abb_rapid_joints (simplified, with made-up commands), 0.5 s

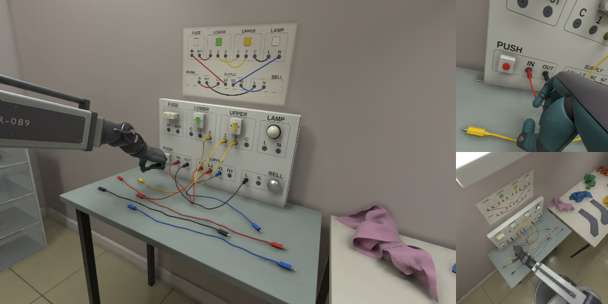R joints -28 74 11 -18 -28 51, 605 288 859, 14 33 -93, 99 -10 11, 7, tips 17 29 104, 18 66 105, 6 36 87, -8 31 79, -18 32 70. Torso joints 667. Base. Camera 239 -446 1191, 70 65 -29, 70 -71 8
MoveAbsJ [-27.6,73.7,11.0,-18.1,-28.2,51.5], v10, fine, tool0;
g_MoveTo 7.1;
Set_thumb [17.3,29.0,104.2];
Set_index [17.8,66.1,104.8];
Set_middle [6.1,36.1,86.8];
Set_ring [-8.4,31.5,78.6];
Set_little [-18.2,32.3,70.5];
Set_torso [666.8];
Set_base [0.0,0.0,0.0];

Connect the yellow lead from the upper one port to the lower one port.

MoveAbsJ [-25.0,70.5,46.9,16.1,-30.9,21.1], v300, fine, tool0;
g_MoveTo 7.2;
Set_thumb [17.2,29.0,104.2];
Set_index [17.7,66.1,104.7];
Set_middle [5.7,36.7,86.1];
Set_ring [-8.4,31.4,78.2];
Set_little [-18.0,32.7,71.2];
Set_base [0.1,0.1,0.0];
